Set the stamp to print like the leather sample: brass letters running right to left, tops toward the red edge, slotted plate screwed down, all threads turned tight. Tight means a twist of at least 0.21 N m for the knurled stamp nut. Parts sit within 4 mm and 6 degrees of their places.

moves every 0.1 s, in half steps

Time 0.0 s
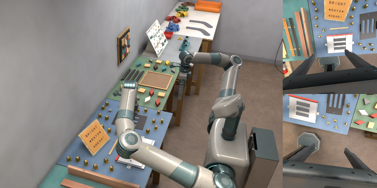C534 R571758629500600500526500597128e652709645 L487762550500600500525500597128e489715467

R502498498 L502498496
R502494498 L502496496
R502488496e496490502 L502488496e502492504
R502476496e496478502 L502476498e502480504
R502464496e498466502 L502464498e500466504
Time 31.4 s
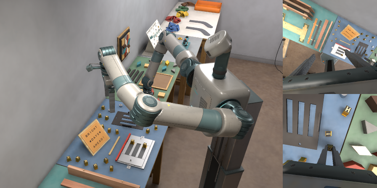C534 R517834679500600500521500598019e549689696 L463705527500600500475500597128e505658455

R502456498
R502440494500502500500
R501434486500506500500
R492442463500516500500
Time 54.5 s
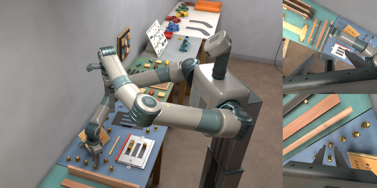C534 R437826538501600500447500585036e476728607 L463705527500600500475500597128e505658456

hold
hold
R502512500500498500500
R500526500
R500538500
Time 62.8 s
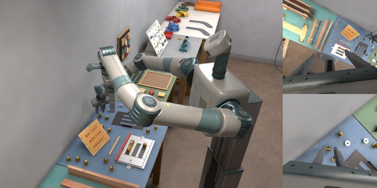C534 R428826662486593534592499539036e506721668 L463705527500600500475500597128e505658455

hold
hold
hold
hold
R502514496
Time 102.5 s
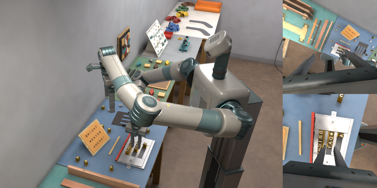C534 R497825570500600500594500467032e507745654 L463705527500600500475500597128e505658456

R523482546500550500504
R532488566500570500500
R539492581500584500500
R542494591502594500500
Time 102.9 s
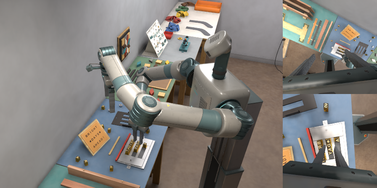C534 R501822580500600500575500434036e515742664 L463705527500600500475500597128e505658456

R544498593502598500500
R544500595502600500500e567446576
R542504595500602500500
R544508595500602500500
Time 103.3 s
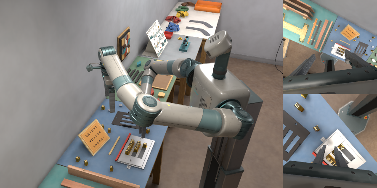C534 R508822597500600500526500403036e527734677 L463705527500600500475500597128e505658456

R544512595500600500500
R542514591500596500500
R537514583500586500500
R532514568500572500500
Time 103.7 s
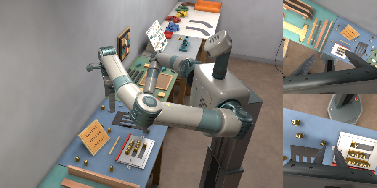C534 R515824613500600499469500405036e537722687 L463705527500600500475500597128e505658456

R523510548502552500500
R516506529502532500500
R509502513502516500500
hold
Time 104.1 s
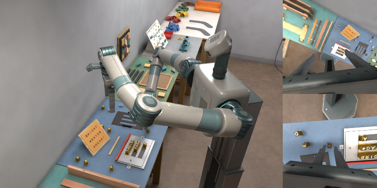C534 R518826620500600500447500415036e540717690 L463705527500600500475500597128e505658456

R504500500
hold
hold
hold
R502514498
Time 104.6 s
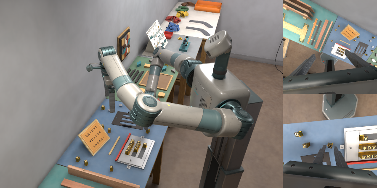C534 R518826620500600500447500415036e540717690 L463705527500600500475500597128e505658456

R502530498
R504540498
R502538500500502500500
R502526498
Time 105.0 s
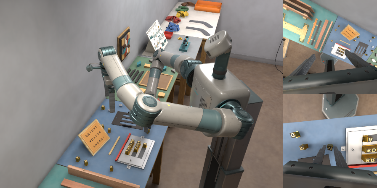C534 R518833620500600500446500416036e541721689 L463705527500600500475500597128e505658456

R502512498500500500464
hold
R502498498500500500500
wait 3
R502494500
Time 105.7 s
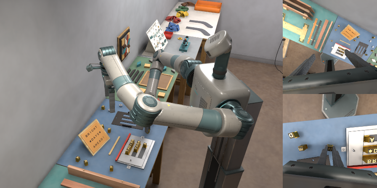C534 R518834620500600500446500416019e541722688 L463705527500600500475500597128e505658456

R502476500
R502456498
R500440496500496500500
R499434490500492500500
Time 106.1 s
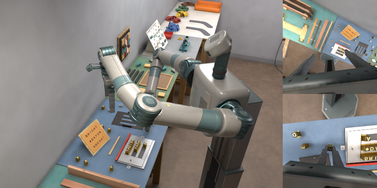C534 R518828620500600500446500416019e540718689 L463705527500600500475500597128e505658456

R494442476500478500500
R485454457500462500500
R476470434500440500500e462546472
R467478416500422500500
